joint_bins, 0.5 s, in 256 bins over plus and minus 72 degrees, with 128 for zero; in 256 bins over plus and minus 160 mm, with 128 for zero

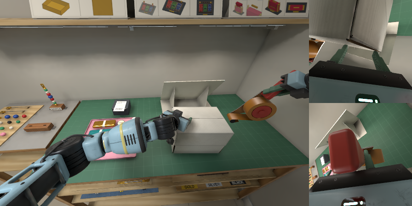R joints 80 83 -49 93 90 -66 -149, 523 -532 349, 64 14 -76, -24 -90 -37, 22. L joints 76 4 -80 89 13 -53 57, 543 -171 208, 69 -56 -45, 63 78 -1, 76. Torso joints 489. Base. Camera 136 -5 624, 78 -4 -62, -6 -100 0

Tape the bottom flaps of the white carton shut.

128 127 129 131 125 125 110 1 128 128 128 128 128 128 128 175 128 128 128 128
